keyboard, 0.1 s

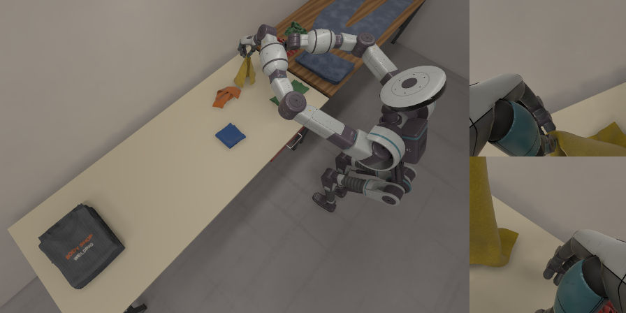R 295 1274 1378, -3 100 2, -73 -3 68, 51, tips 21 22 153, 30 93 154, 6 94 154. L 104 1111 1252, -3 100 2, 84 3 -54, 1, tips 22 -50 151, 29 -72 154, 6 -70 153. Base. Camera 2178, 2 90 43, 100 -2 0

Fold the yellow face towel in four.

L> x1
